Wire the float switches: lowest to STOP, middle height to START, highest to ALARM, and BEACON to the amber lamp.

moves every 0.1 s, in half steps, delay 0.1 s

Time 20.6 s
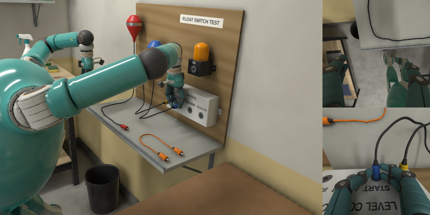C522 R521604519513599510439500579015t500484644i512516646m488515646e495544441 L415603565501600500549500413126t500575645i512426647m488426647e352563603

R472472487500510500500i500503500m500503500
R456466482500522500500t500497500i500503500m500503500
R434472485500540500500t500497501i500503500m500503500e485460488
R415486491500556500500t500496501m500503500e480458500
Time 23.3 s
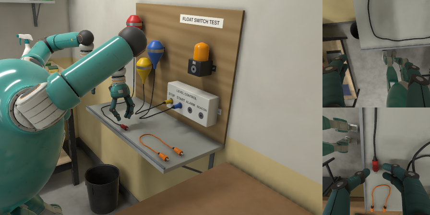C522 R463622520513598488572499569027t500477645i512522647m488522646e478533464 L415603565501600500549500413126t500575645i512426647m488426647e352563603

R504538496
R504532496t500503500i500496500m500497500e503514508
R502524496t500511500i500489500m500489500e500506504
R502514498t500508498i500494498m500495499e500506504
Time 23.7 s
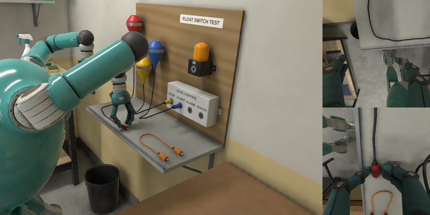C522 R463629520512598488572500569027t500477645i512522647m488522646e479537465 L415603565501600500549500413126t500575645i512426647m488426647e352563603

Rt500501500i500498500m500499500e500502502
Rt500503499i500497499m500498499
Rt500516494i500487496m500487496
Rt500529485i500477490m500477491
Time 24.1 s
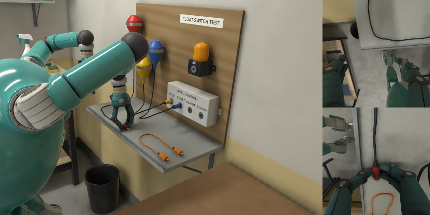C522 R464631519513598488572499569016t500483645i512516646m488517646e479537465 L415603565501600500549500413126t500575645i512426647m488426647e352563603

Rt500532481i500474487m500474488
hold
Ri500474487
hold
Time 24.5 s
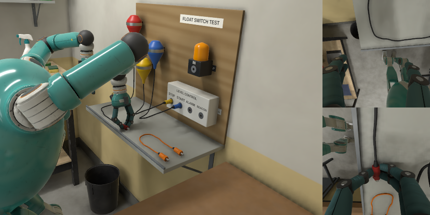C522 R464631519513598488572499569010t500487644i512514646m488514645e479537465 L415603565501600500549500413126t500575645i512426647m488426647e352563603

hold
R502486500500496500500
R506468497502490500500
R517442492504478498500
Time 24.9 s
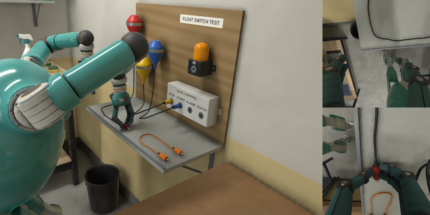C522 R464629519513598488571499571010t500487644i512514646m488514646e479537465 L415603565501600500549500413126t500575645i512426647m488426647e352563603

R528424483506464495500e508456443
R544418475510454495500e514454422
R557422468512446495500
R573434462514444495500
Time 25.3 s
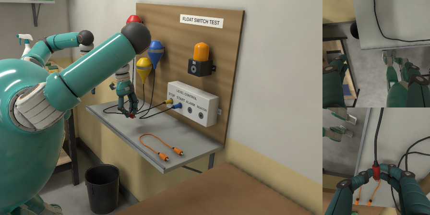C522 R471613515518598498548493587010t500487644i512514646m488514646e481529453 L415603565501600500549500413126t500575645i512426647m488426647e352563603

R584446459514444495500
R592460458512444497500
R596470458512444499500e529528388
R598482460514442501500e521534395
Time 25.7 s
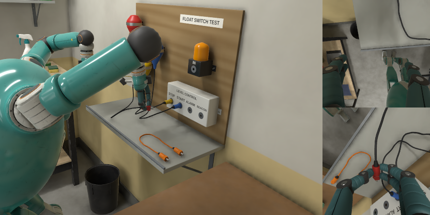C522 R487603508519597514513484598010t500487644i512514646m488514646e489529429 L415603565501600500549500413126t500575645i512426647m488426647e352563603

R601492461516440500500
R599504470516436502500
R594512478514436503500
R578518492512444503500
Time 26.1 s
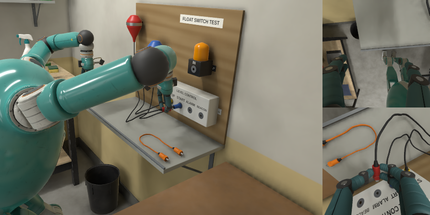C522 R511602500505595532466471590010t500487644i512514646m488514646e494539409 L415603565501600500549500413126t500575645i512426647m488426647e352563603

R559518502510458503500
R535514506506476501500
R519506506502490500500
R507502505500496498500
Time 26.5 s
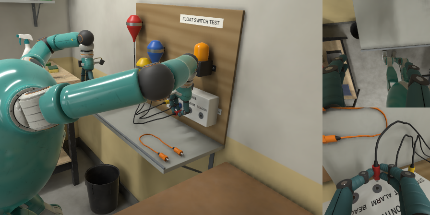C522 R521605500494592538446465576010t500487644i512514646m488514646e497548408 L415603565501600500549500413126t500575645i512426647m488426647e352563603

R502500504
hold
hold
hold
R513500507e501498512
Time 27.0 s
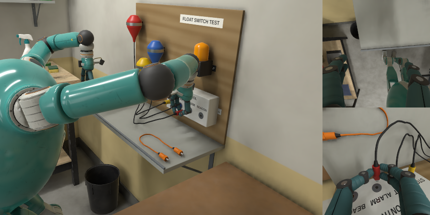C522 R522605501494593538444466576010t500487644i512514646m488514646e498548409 L415603565501600500549500413126t500575645i512426647m488426647e352563603

R526500515e502498524
R526500517
R519502512
R515502510
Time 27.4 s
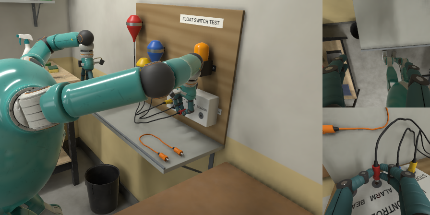C522 R526605503494593537444466576010t500487644i512514646m488514646e498548413 L415603565501600500549500413126t500575645i512426647m488426647e352563603

R513500509
R511500509t500529483
R513500511
R517502512
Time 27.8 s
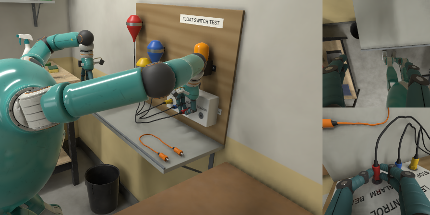C522 R528605505494593537444466576010t500487644i512514646m488514645e499549416 L415603565501600500549500413126t500575645i512426647m488426647e352563603

R520502514
R524502518
R528502521t500530481
hold
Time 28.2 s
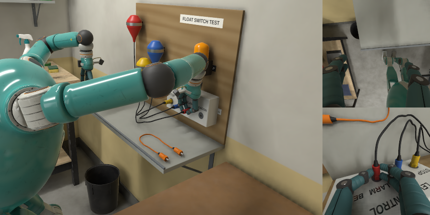C522 R530605506493593537444466576010t500487644i512514646m488514645e499550419 L414603565501600500549500413126t500575645i512426647m488426647e352563603

R520502514
R513502509
R504502504
R500500500
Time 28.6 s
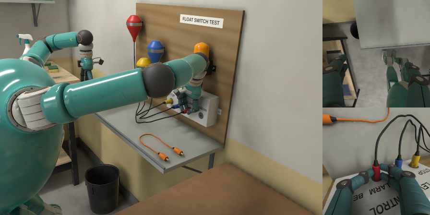C522 R530605506493593537444466575010t500487644i512514646m488514645e499551420 L414603565501600500549500413126t500575645i512426647m488426647e352563603

R498500498
hold
R498500500
hold
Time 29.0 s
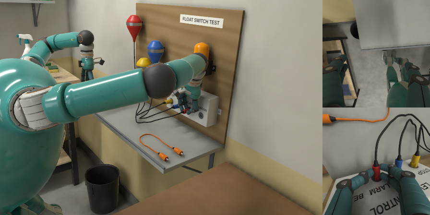C522 R530605506494593538444466576010t500487644i512514646m488514646e499550418 L415603565501600500549500413126t500575645i512426647m488426647e352563603

hold
R500500502t500516493i500486495m500487495
R502500504t500499500i500499500m500499500
R504502504t500499500i500501500m500501500
R502500502t500498500i500503500m500503500
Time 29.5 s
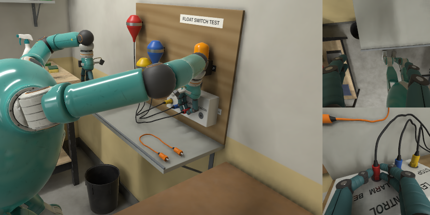C522 R530605506494593537444466575013t500485644i512515646m488515646e499550418 L415603565501600500549500413126t500575645i512426647m488426647e352563603

R500494496t500498500i500504500m500504500
R497484488500502500500t500497500
R485474475498510500500i500503500e489474471
R476468464496522498500t500495500i500503500m500504500
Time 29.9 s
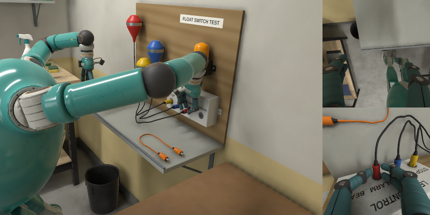C522 R530603504495593537445466576019t500482644i512519646m488518646e499550417 L415603565501600500549500413126t500575645i512426647m488426647e352563603

R471474455492540497500t500494501i500504500m500505500
R469486451487556495500i500504500
R469500449483568496500
R473510449484574498500t500498500e480466480
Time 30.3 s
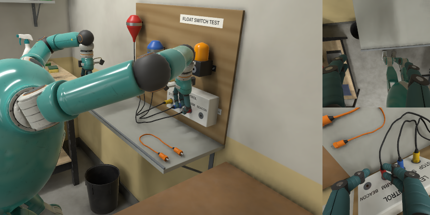C522 R524598495509595530472473592029t500477645i512523646m488523646e495542407 L415603565501600500549500413126t500575645i512426647m488426647e352563603

R479520448484576502500e483470494
R483526448482576504500t500499500
R487534451482576504500
R491542457483574506500
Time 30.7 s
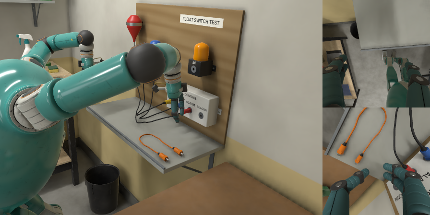C522 R519603483520597510526485595031t500475645i512524646m488523646e492536405 L415603565501600500549500413126t500575645i512426647m488426647e352564603

R496550464485574508500e507500529
R501554470487570509500e509506531
R502552476491558509500e511514527
R504550483493542507500e510516521
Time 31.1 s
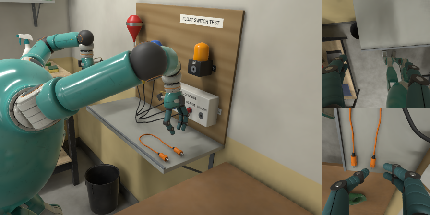C522 R519614475514598490571497570031t500475645i512524646m488523646e493536410 L415603565501600500549500413126t500575645i512426647m488426647e352563603

R503532492496524502500e507512513
R502518496e505508506
R500508498500502500500
R500504500
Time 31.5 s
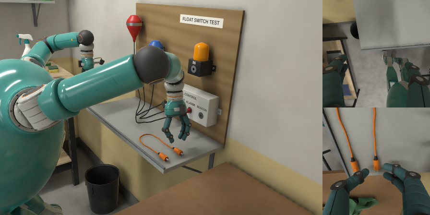C522 R519620473510598486581500558031t500475645i512524646m488523646e494539413 L415603565501600500549500413126t500575645i512426647m488426647e352563603

hold
hold
hold
R500508498
R502518498500498500500
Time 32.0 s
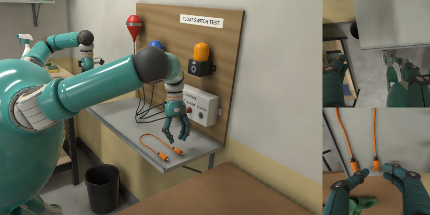C522 R519620473510598486581500558031t500475645i512524646m488523646e495539413 L415603565501600500549500413126t500575645i512426647m488426647e352563603

R504530496
R504536496
R504538496500498500500
R504534496t500503500i500496500m500497500
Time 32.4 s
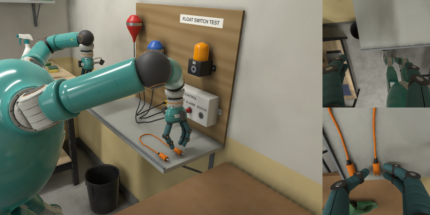C522 R520627472510598486581500559031t500475645i512524646m488523646e496541413 L415603565501600500549500413126t500575645i512426647m488426647e352563603

R502522498t500511500i500489500m500489500
R502514498t500511500i500489500
Rt500503500i500499500m500499500
Rt500508497i500493498m500494498
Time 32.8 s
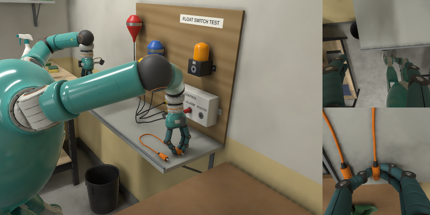C522 R521631472511598486580499560015t500483646i512516646m488515646e497544414 L415603565501600500549500413126t500575645i512426647m488426647e352563603

Rt500520490i500484494m500485494
Rt500531482i500475488m500475488
Rt500530482i500475488m500475488
Rt500530482i500474487
